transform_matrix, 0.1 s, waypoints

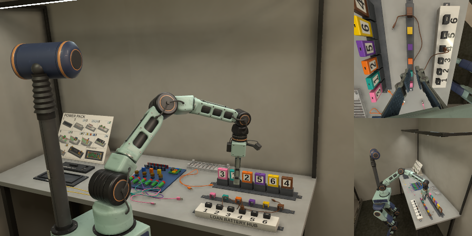R 607 -143 973, -3 7 -100, -88 -47 0, 18. Base. Camera -635 -881 1644, 73 63 -26, 64 -77 -6
matrix: 0.467 -0.883 -0.033 0.607 -0.881 -0.468 0.069 -0.143 -0.076 -0.003 -0.997 0.973; gripper: 0.018
base: 0.000 0.000 0.000

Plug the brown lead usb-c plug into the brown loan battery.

matrix: 0.478 -0.878 -0.035 0.606 -0.875 -0.479 0.071 -0.143 -0.079 -0.003 -0.997 0.972
base: 0.002 -0.007 0.000
